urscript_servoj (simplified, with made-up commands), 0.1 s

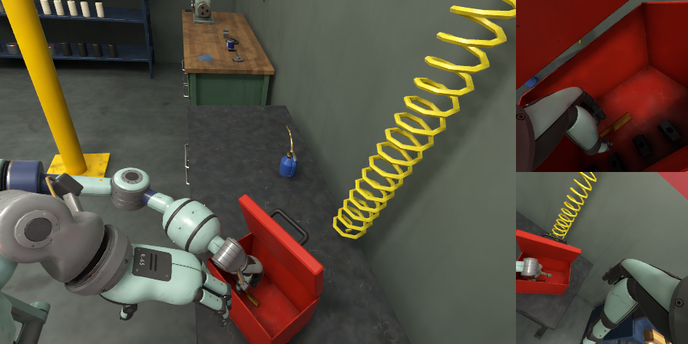R joints 144 41 -106 95 -78 84 -129, 526 -192 1403, 0 0 -100, 100 0 0, 96, tips 15 -12 123, 21 106 124, 4 106 125, -13 107 122. L joints 79 10 -91 54 55 -74 80, 705 77 933, -15 -9 -99, -86 -48 17, 35, tips 15 -24 124, 20 -76 126, 4 -71 125, -13 -70 122. Torso joints 478. Camera 554 -398 1808, 21 74 -64, 98 -19 10
right: servoj([2.5161, 0.7191, -1.8453, 1.6572, -1.3647, 1.4736, -2.2436])
right: rq_move(0)
right: set_thumb([0.015, -0.012, 0.123])
right: set_index([0.021, 0.106, 0.124])
right: set_middle([0.004, 0.106, 0.125])
right: set_ring([-0.013, 0.107, 0.122])
left: servoj([1.3803, 0.1671, -1.5869, 0.9432, 0.9639, -1.2998, 1.3980])
left: rq_move(163)
left: set_thumb([0.015, -0.024, 0.124])
left: set_index([0.020, -0.076, 0.126])
left: set_middle([0.004, -0.071, 0.125])
left: set_ring([-0.013, -0.070, 0.122])
set_torso([0.478])

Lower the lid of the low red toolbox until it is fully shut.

right: servoj([2.5145, 0.7227, -1.8469, 1.6652, -1.3678, 1.4701, -2.2392])
left: servoj([1.4436, 0.2047, -1.5672, 1.0662, 0.9944, -1.3976, 1.4342])
left: rq_move(171)
left: set_thumb([0.015, -0.023, 0.124])
left: set_index([0.020, -0.070, 0.125])
left: set_middle([0.004, -0.069, 0.126])
left: set_ring([-0.013, -0.069, 0.122])
set_torso([0.481])
